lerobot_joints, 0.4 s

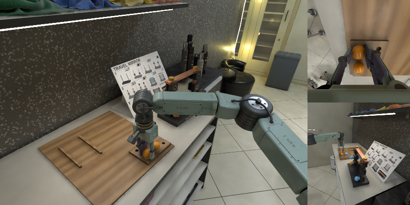R joints 47 104 -91 82 -80 94 -52, 803 -75 49, -1 -8 -100, 100 -6 0, 36. Torso joints 618. Base. Camera 445 393 625, 50 -71 -50, -81 -58 1
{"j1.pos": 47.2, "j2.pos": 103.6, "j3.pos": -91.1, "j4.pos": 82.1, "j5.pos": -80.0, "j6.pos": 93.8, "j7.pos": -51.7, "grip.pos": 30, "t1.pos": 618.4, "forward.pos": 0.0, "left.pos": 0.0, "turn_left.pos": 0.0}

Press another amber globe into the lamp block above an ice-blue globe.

{"j1.pos": 47.1, "j2.pos": 104.1, "j3.pos": -90.8, "j4.pos": 81.9, "j5.pos": -79.6, "j6.pos": 94.2, "j7.pos": -51.8, "grip.pos": 21, "t1.pos": 618.5, "forward.pos": 0.0, "left.pos": -0.2, "turn_left.pos": 0.0}
